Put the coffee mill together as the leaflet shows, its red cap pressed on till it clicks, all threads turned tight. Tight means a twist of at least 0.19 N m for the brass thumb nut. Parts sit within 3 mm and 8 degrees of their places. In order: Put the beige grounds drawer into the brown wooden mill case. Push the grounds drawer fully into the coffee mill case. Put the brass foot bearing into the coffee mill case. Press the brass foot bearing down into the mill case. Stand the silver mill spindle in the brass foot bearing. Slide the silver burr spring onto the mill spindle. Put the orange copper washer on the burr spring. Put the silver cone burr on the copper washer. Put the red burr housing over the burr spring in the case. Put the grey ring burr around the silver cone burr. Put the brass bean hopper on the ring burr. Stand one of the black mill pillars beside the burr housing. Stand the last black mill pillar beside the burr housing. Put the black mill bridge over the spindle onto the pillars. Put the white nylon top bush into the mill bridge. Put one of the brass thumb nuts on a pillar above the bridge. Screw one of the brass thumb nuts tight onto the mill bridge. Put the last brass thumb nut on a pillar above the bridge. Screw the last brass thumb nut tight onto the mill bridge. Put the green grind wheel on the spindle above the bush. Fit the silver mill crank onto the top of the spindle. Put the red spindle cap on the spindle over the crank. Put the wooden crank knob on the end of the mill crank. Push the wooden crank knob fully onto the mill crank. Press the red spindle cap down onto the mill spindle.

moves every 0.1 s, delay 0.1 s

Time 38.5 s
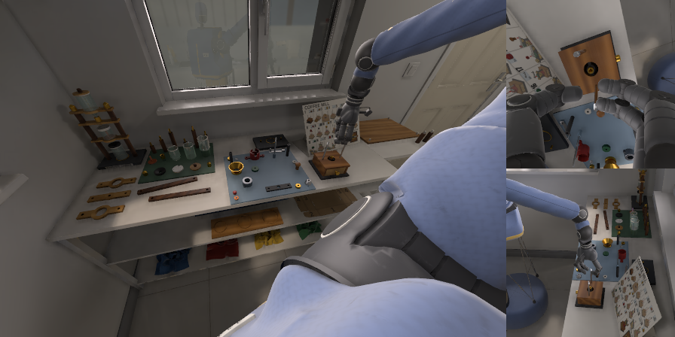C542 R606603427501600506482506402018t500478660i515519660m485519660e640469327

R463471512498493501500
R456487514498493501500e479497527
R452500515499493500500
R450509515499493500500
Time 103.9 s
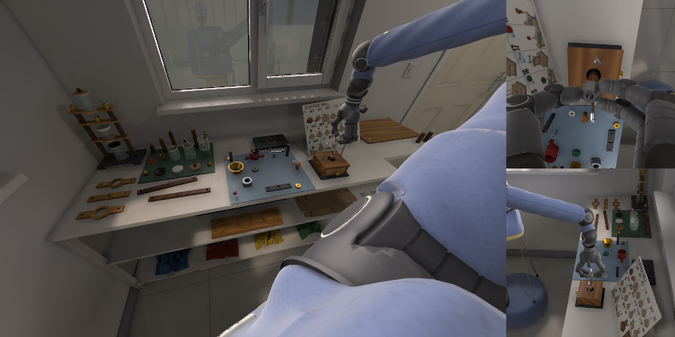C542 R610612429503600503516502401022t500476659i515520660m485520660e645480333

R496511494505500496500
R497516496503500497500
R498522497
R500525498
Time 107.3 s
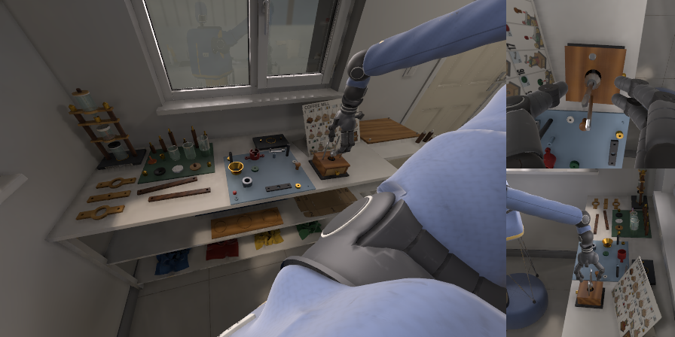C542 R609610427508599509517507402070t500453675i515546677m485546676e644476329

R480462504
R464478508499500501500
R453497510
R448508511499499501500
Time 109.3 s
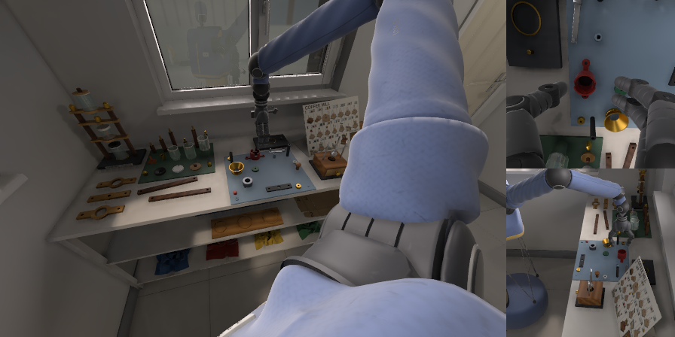C542 R512624451502600501520500402070t500453675i515546677m485546676e582485386

R492529502500499502500
R497520500
R500508499
R501501498
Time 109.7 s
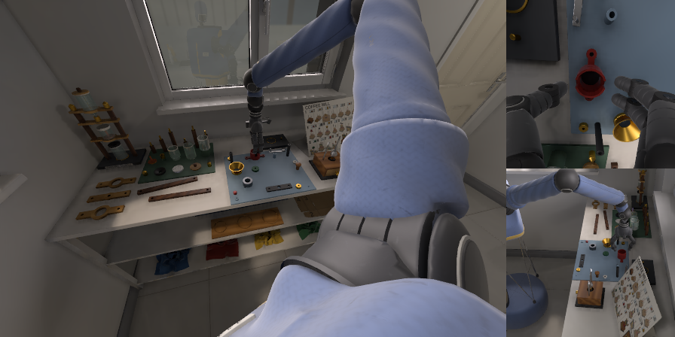C542 R508636452501600500521500402070t500453675i515546677m485546676e578490389

hold
hold
R499507499
R499516499
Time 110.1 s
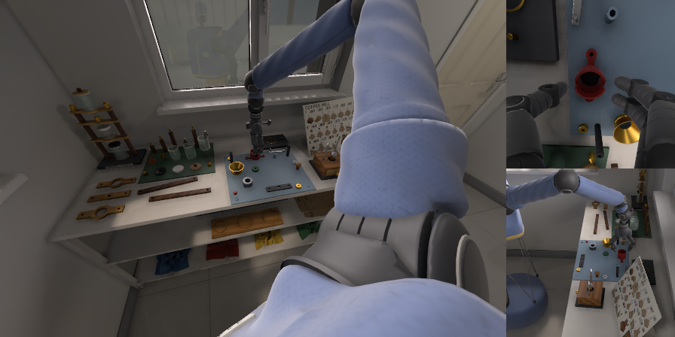C542 R508636452500600500521500402070t500453675i515546677m485546676e579491390

R500520499
R500518498
R500512498
R500506498
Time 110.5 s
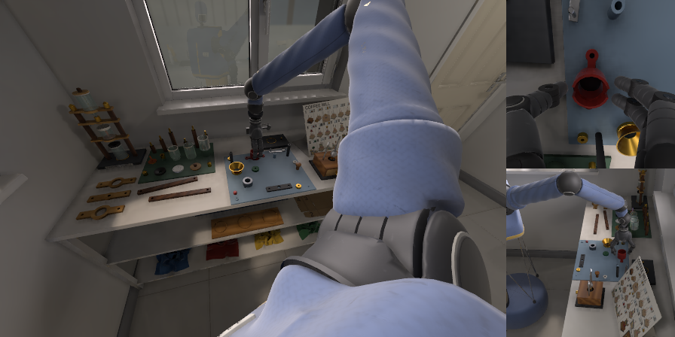C542 R508645452500600500521500402070t500453675i515546677m485546676e577495392

R500502499
hold
hold
hold
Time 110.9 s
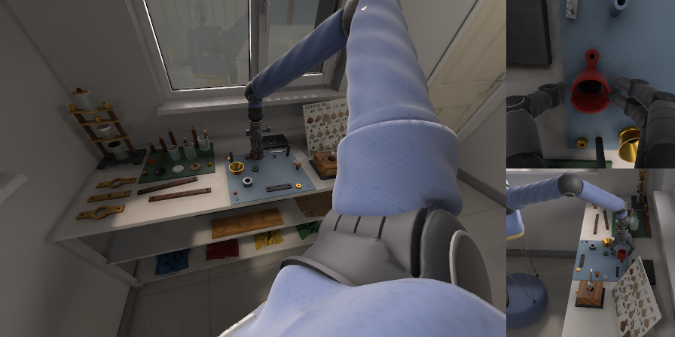C542 R508646452500600500521500402070t500453675i515546677m485546676e577495392

Rt500505493i500495493m500494493
hold
Rt500505492i500495492m500496492
Rt500504494i500496493m500496493
Ri500496493m500496493
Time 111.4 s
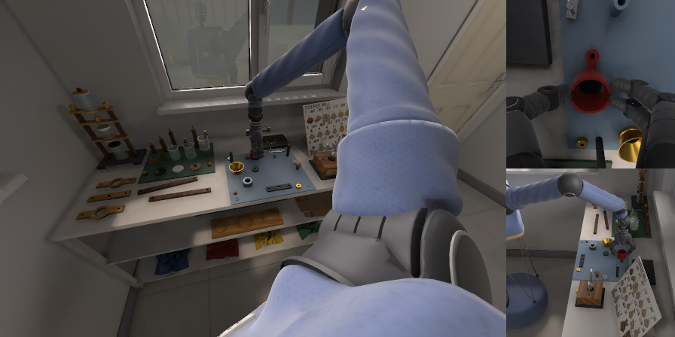C542 R508646452500600500521500402056t500460666i515538667m485538667e577495392

Rt500501497i500496493m500496494
Rt500501497i500496496m500499499
Rt500502496i500496498m500501501
Rt500503496i500501500
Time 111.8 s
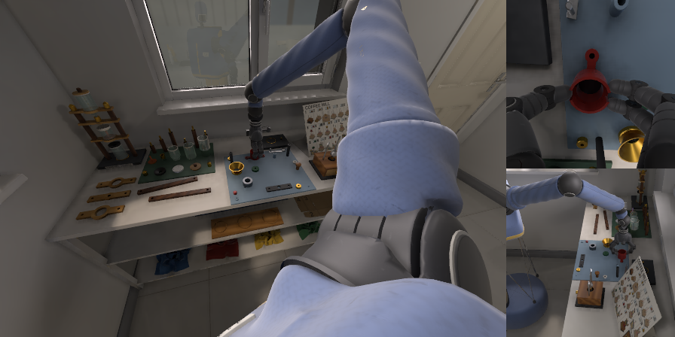C542 R508646452500600500521500402050t500462661i515534661m485536663e577495392

Rt500502502i500499500m500498499
Rt500504503i500496499m500495498
Rt500508501i500492497m500492497
Rt500509499i500492497m500492497
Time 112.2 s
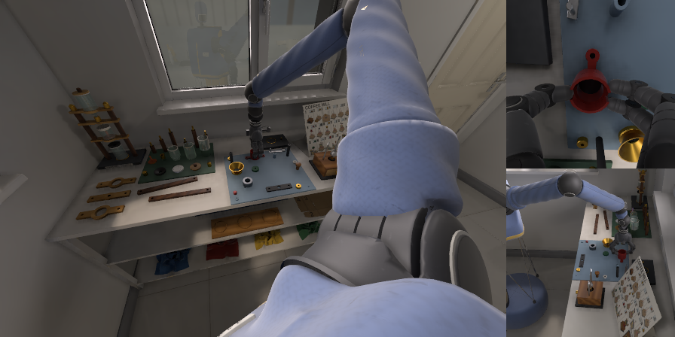C542 R508646452500600500521500402047t500464663i515533661m485534662e577495392

R500499498t500510497i500491497m500492496
Rt500511494
Rt500511492i500491497m500492496
Rt500510493m500492497
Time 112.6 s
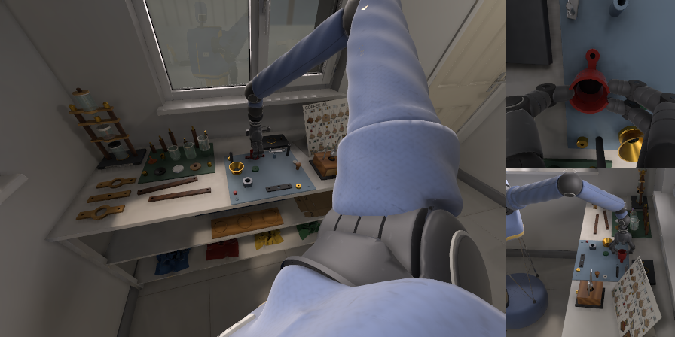C542 R508646452500600500521500402045t500465661i515532660m485533661e577495392

R501492499
R502482498
R512473495
R529469491
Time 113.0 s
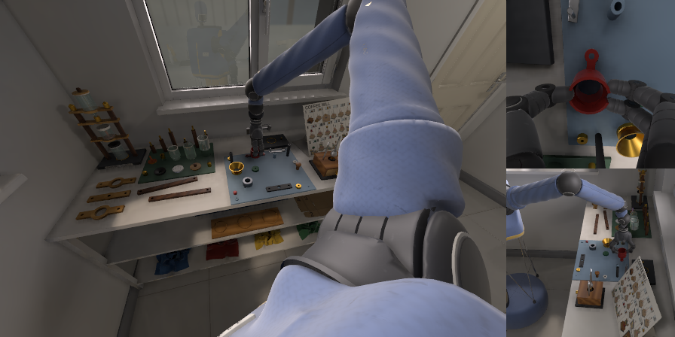C542 R511641451500600500521500402045t500465659i515532660m485533660e581492390

R542469489
R547471488500501500500
R547472488501501500500e548499478
R543474488e548507479
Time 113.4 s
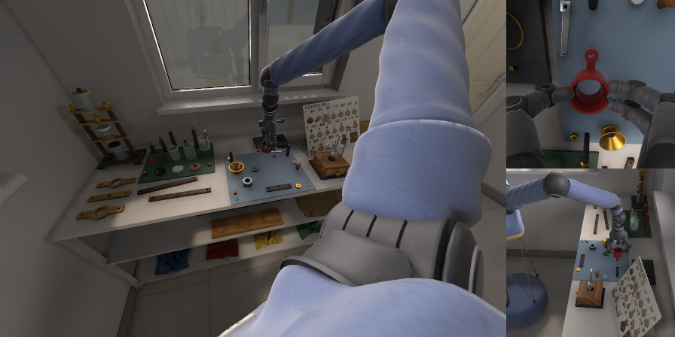C542 R527630447499600501520501402045t500465659i515532660m485533660e595488382

R541475488e542506479
R540476489
R539475489e525490477
R540475489500500499500e517478473
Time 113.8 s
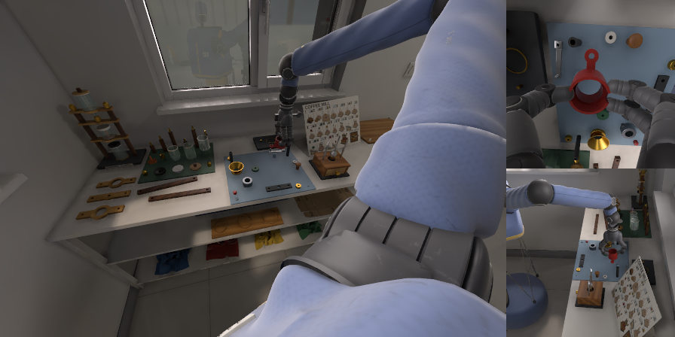C542 R547619442499600502520502402045t500465659i515532660m485533660e619488368

R541474489e516479472
R542473488e521486471
R543474488500501499500e523490471
R545473489501501499500t500509497e521489469
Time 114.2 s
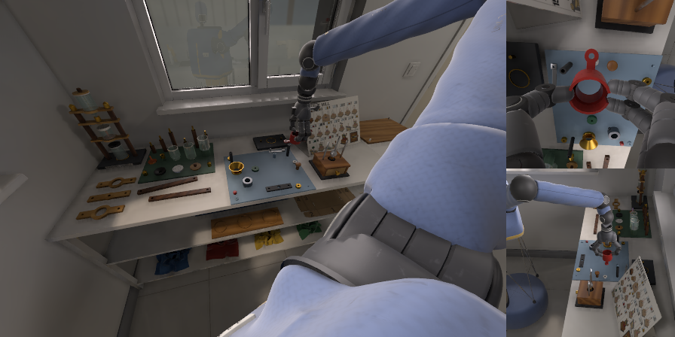C542 R565609438499600502520503402045t500465659i515532660m485533660e628480354

R547472488e519487468
R547471487e516486468
R547470488e514485467
R548471488e511485467
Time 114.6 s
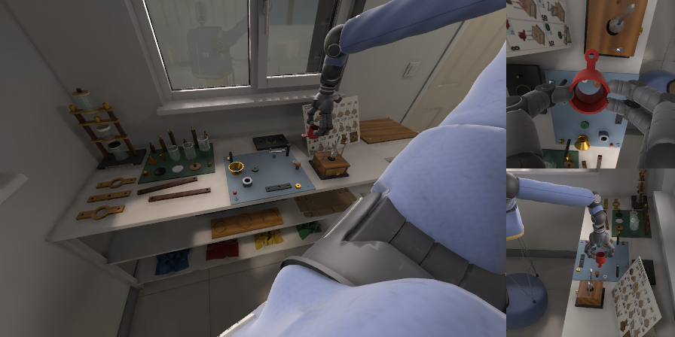C542 R585597433499600503519503402045t500465659i515532660m485533660e637474338

R548471488501501499500
R546477488
R542491488
R532506491
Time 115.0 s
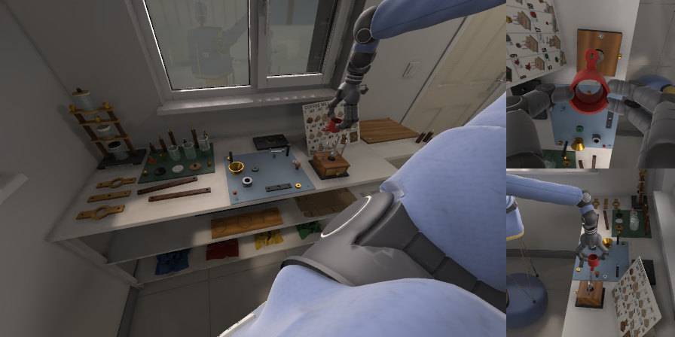C542 R603589429499600504518505402045t500465659i515532660m485533660e640469327

R517514495i500490496
R505514498
R500507498
hold
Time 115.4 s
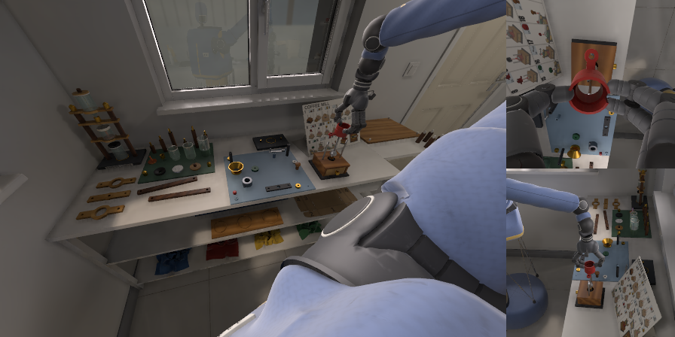C542 R609595427499600504519504402045t500465659i515532659m485532660e643471324

hold
hold
R500499499
R500502499
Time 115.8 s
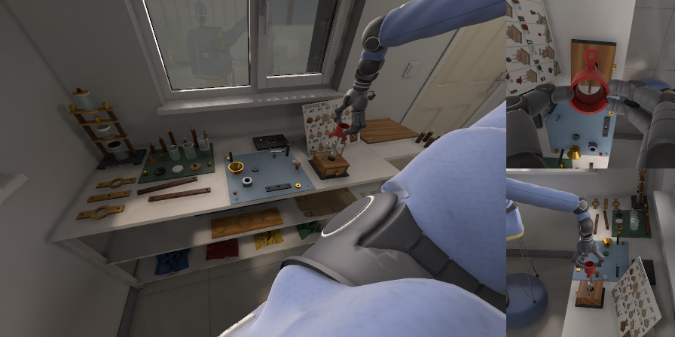C542 R609595427499600504518504402045t500465659i515532659m485532660e643471324

R500503499
R500503498499500500500
R499503498
R499504498499500499500
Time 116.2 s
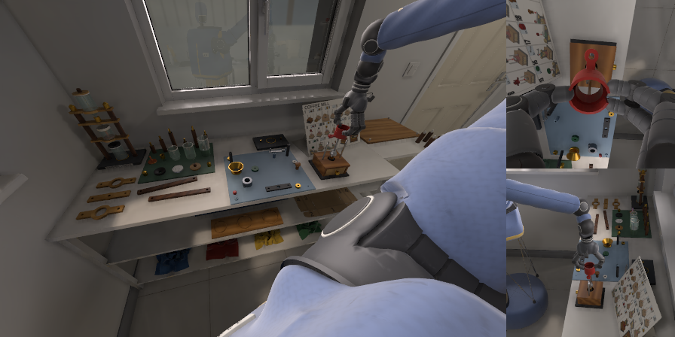C542 R609597427499600503518503402045t500465659i515532659m485532660e643472325

R500504498
R500503499499500500500
R499503498499500500500
R499504498
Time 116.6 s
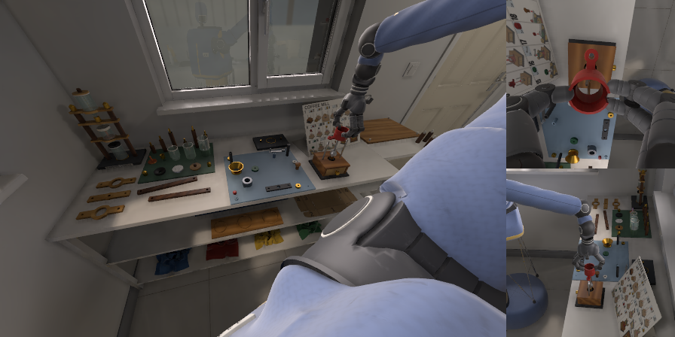C542 R609600427500600501518501402045t500465659i515532659m485532660e643473327

R500504498499500499500
R500503499
R499503499
R500503498
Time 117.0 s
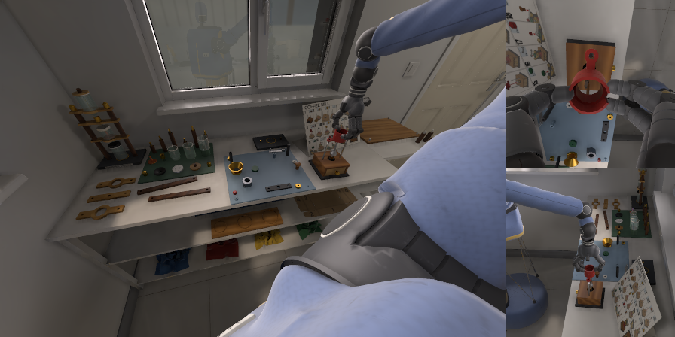C542 R609602427501600500519500402045t500465659i515532659m485532660e643474329

R500503498
R500503499
R500504499
R500504498
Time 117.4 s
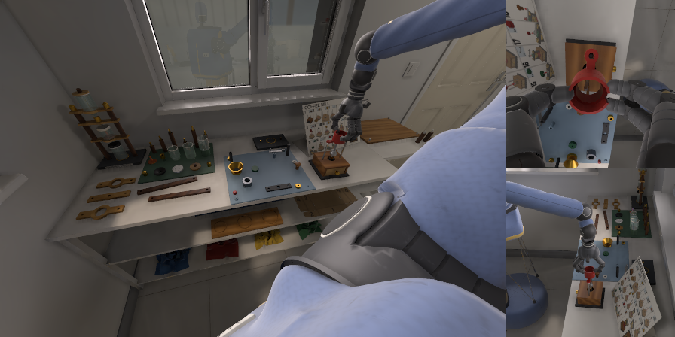C542 R609605427501600500518500402045t500465659i515532659m485532660e643475330

R499503498
R500503498
R500504498
R500504499
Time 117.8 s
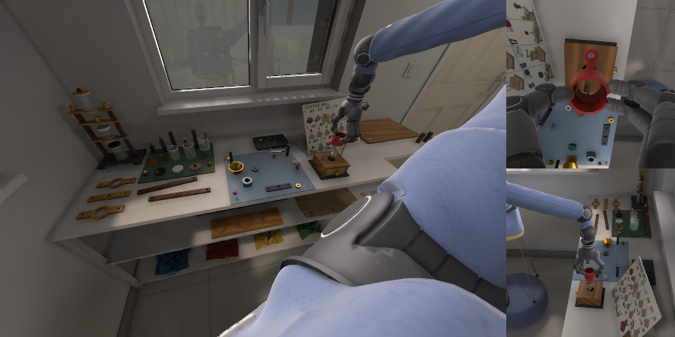C542 R609607427501600500519500402045t500465659i515532659m485532660e644476331

R500504499
R500504498
R500503498t500509497m500493498
R500503498
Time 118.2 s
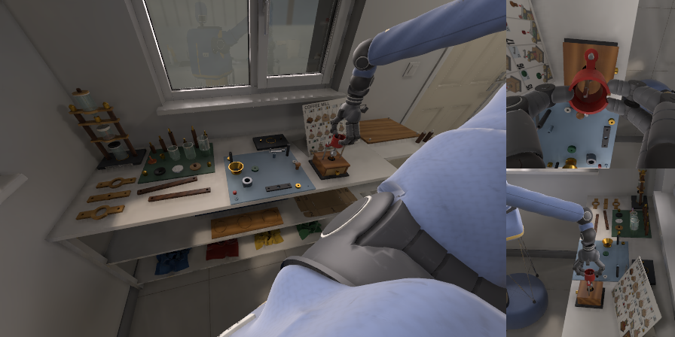C542 R609610427501600500519500402045t500465659i515532659m485532660e644477332

R500503498
R500504498
R500504499
R500504499
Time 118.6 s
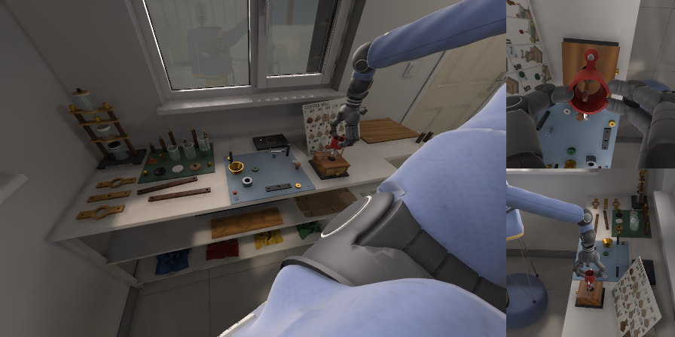C542 R609612427501600500519500402045t500465659i515531659m485532660e645479332

R500504498
R499504498
R500503498
R500503498
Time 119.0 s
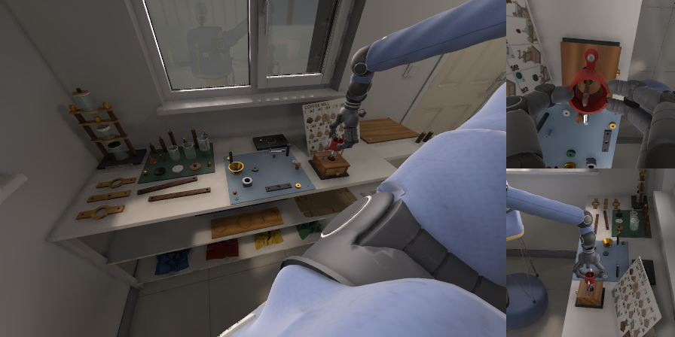C542 R609615427501600500519500402045t500465659i515531659m485532660e645480333

R500504499
R500504499
R500504498
R500503498
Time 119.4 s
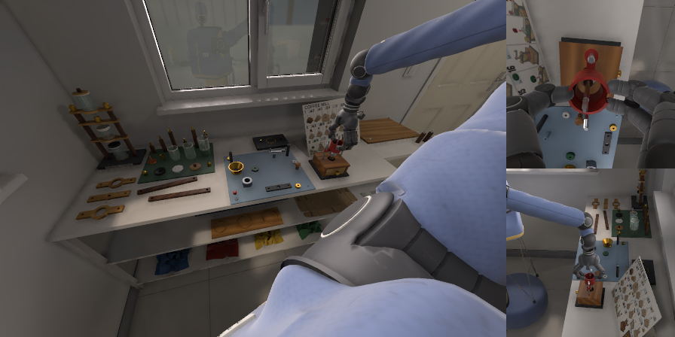C542 R609617427501600500519500402045t500465659i515531659m485532660e645481334

R500503498
R500504498
R500504499
R500504499
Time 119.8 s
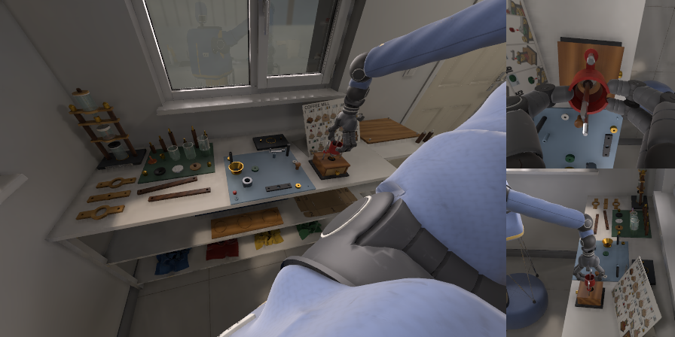C542 R609620427501600500519500402045t500465659i515531659m485532660e646483335

R500504498
R500504498i500490495m500494498
R500504498
R500504498
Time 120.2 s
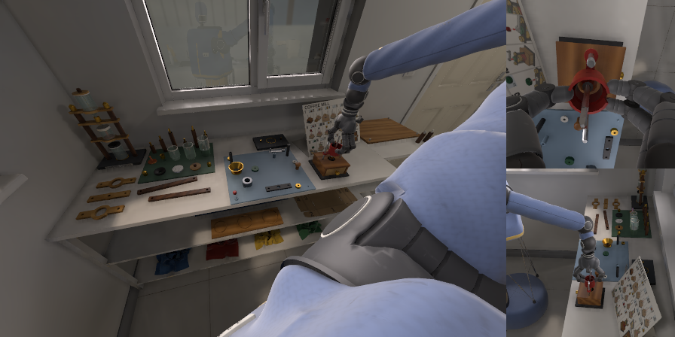C542 R609622427501600500519500402045t500464659i515531659m485532660e646484336

R500503499
R500503499
R500504498
R500504498
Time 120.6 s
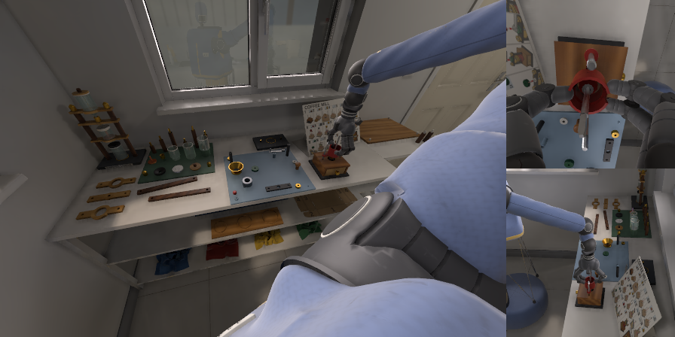C542 R609625427501600500519500402045t500464659i515531659m485532660e646485337

R500504498
R500504498
R500504498
R500504498
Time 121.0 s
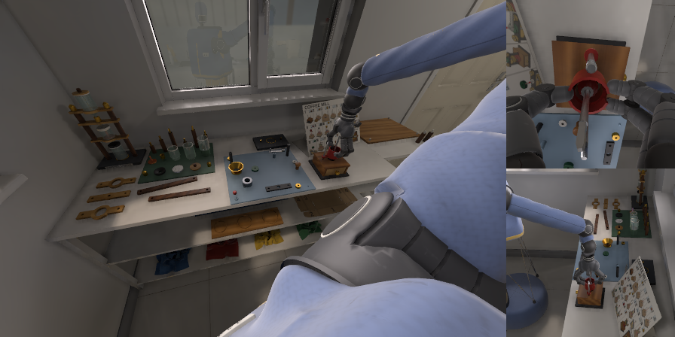C542 R609627427501600500519500402045t500464659i515531659m485532660e647487338

R500504498
R500504499
R500502499
R500500498
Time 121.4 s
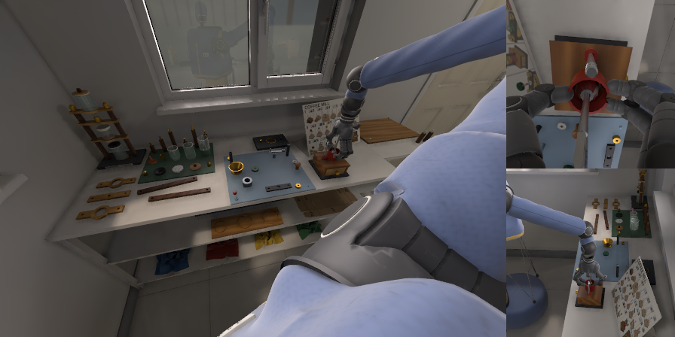C542 R609629427501600500519500402045t500464659i515531659m485532660e647488338

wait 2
Rt500508498i500491497m500495499
Rt500503500i500496499m500498500
Rt500500501i500501500m500501500
Rt500499503i500502500m500502500
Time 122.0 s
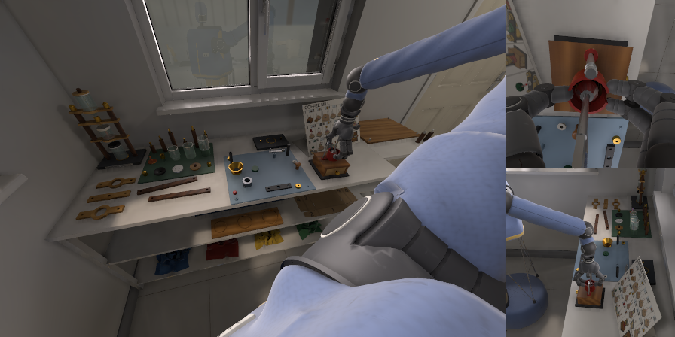C542 R609630426501600500519500402047t500463660i515532659m485532661e647488338

R500498499t500499503i500503502m500503500
Rt500496506i500504505m500504503
Rt500492512i500509514m500510513
Rt500494510
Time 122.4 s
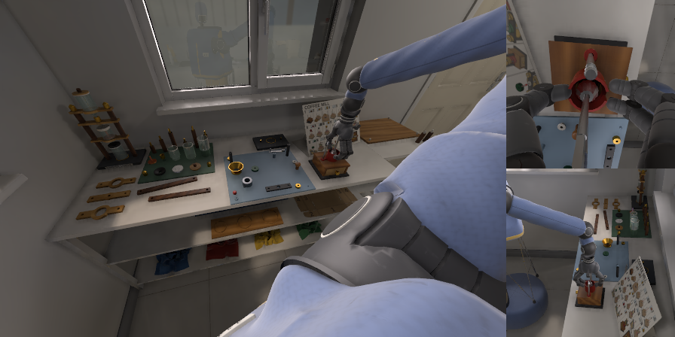C542 R609630427501600500519500402059t500457669i515538666m485539666e647488339

Rt500497504i500505507
Rt500497501m500500502
Rt500500499
Rt500502497
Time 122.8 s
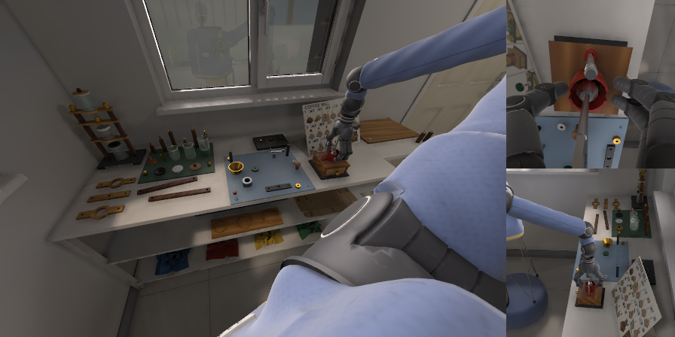C542 R609630427501600500519500402068t500453674i515543673m485544674e647488339

Rt500502498
hold
R500497498
R500490499
R500479499
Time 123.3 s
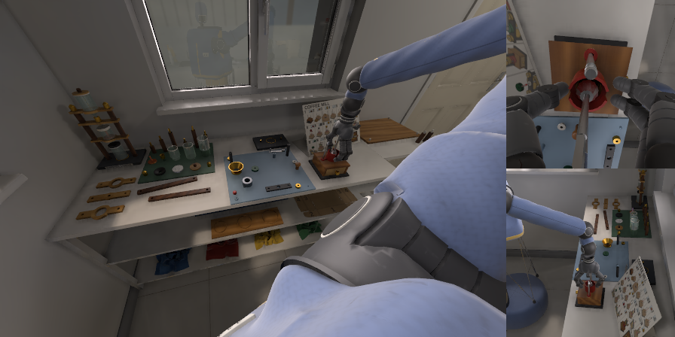C542 R609629426501600500519500402066t500455672i515543673m485544674e647487338

R500464499
R500453498
R500446499
R499446499
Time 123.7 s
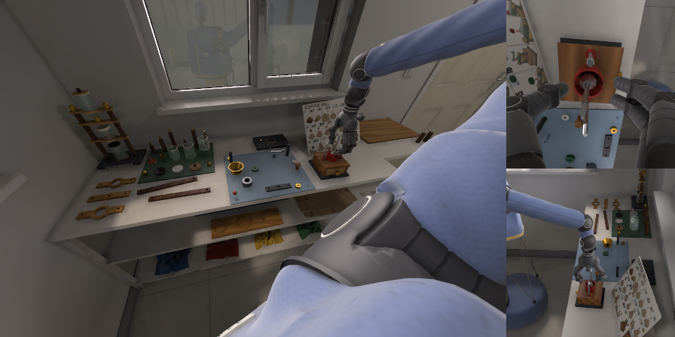C542 R610613426501600501519500402066t500455672i515543673m485544674e644478331

R489458496499501500500
R476475492499503500500
R464494490500505501500
R456509487500507501500
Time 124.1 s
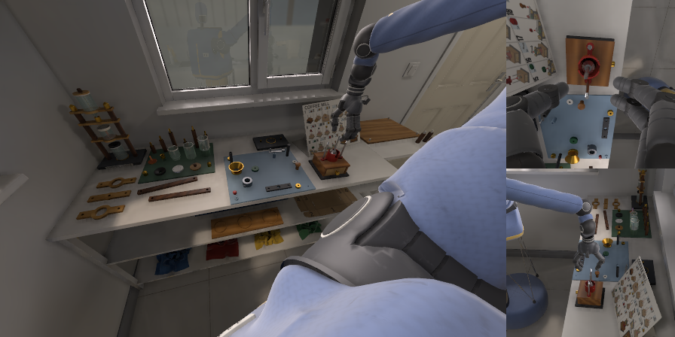C542 R603598425501600500515500401066t500455672i515543673m485544674e642473329

R451517485499508500500
R451518486500508500500
R450518485500509501500
R451517484500509501500
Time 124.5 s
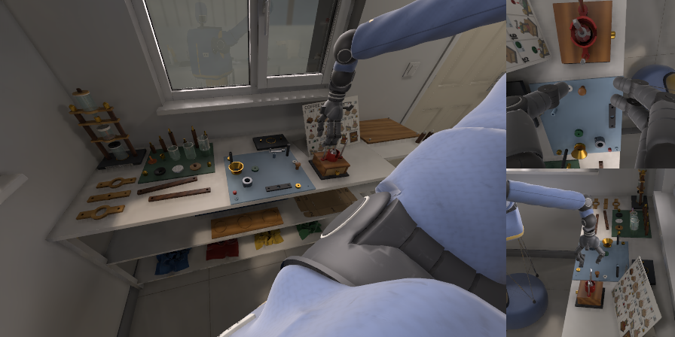C542 R582606420501600500503500400066t500455672i515543673m485543674e641479338

R453516485500509501500
R452517486500510501500
R452517486500510501500e488519531
R452517486500510501500e484517532
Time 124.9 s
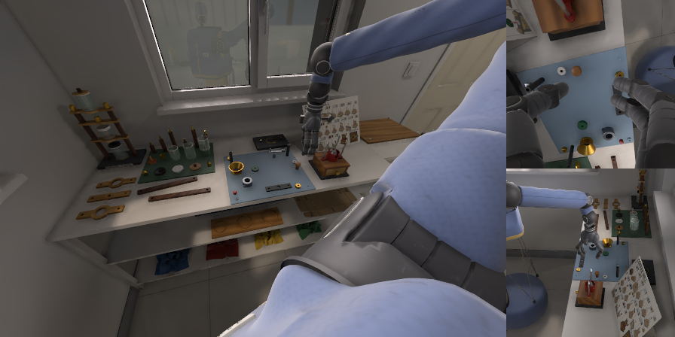C542 R561614414501600500489500401066t500455672i515543673m485543674e637487351

R455516486500510501500e486521531
R459515487500509501500e488525530
R462514488500508501500e485519527
R462513489500508501500e478507524
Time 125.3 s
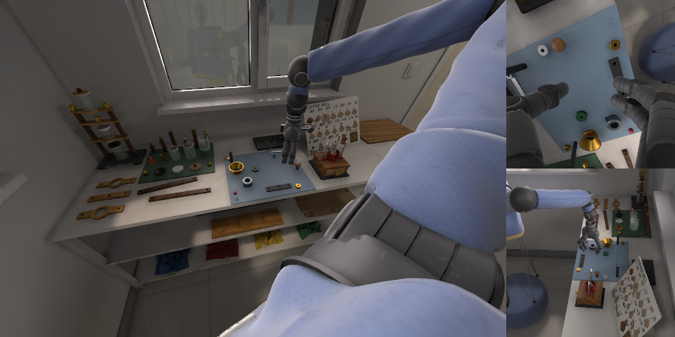C542 R542621409501600500475501403066t500455672i515543673m485543674e629493364

R463512489500508501500e466487519
R461512488500508501500e455474517
R457513487500508501500e454481520
R456515487500508501500e458495523
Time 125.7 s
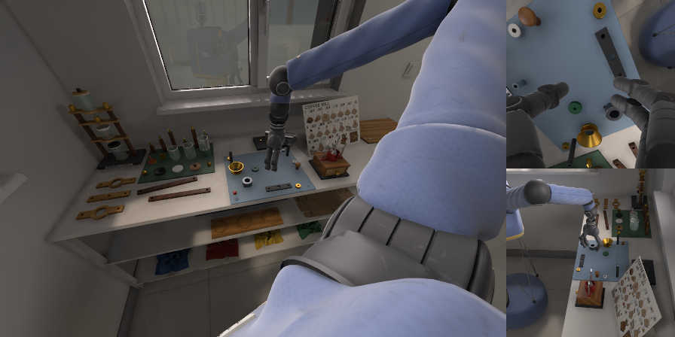C542 R525628404501600500463501407066t500455672i515543673m485543674e609485373

R455517488500508502500e458502524
R454516488500507502500e457503523
R457514488500506501500
R467513490500504501500e471511518
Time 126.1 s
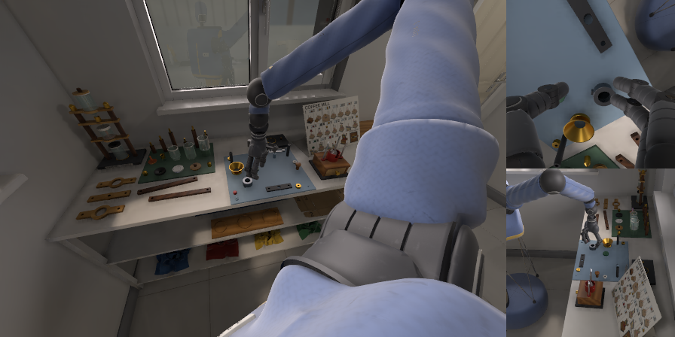C542 R506635399501600500453500412066t500455672i515543673m485544674e588484383

R479511494500503502500e488517514
R491508497e499514509
Re502508504
hold
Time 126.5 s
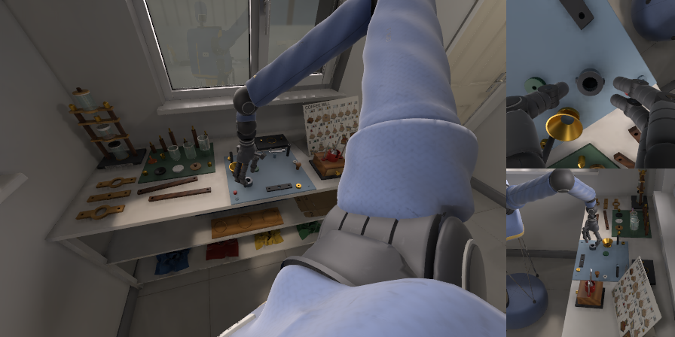C542 R498641397500600500449500414066t500455672i515543673m485544674e584488387

hold
R500507500500499500500t500502498
R500516501500498500500t500505499i500497499m500497499
R500520501t500502497i500498496m500497495
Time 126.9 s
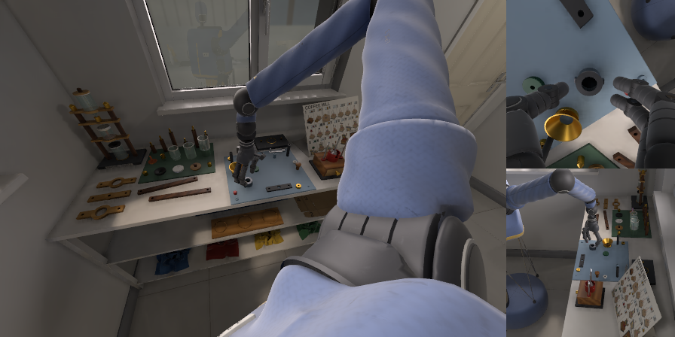C542 R498643398500600500450500413065t500456671i515543673m485543674e583490388

R500519499501499500500t500502500i500498500m500498500
R500513499501499500500t500507498i500495500m500495500
R500507499t500501500i500499500m500499500
R500502498t500503499i500496498m500496498
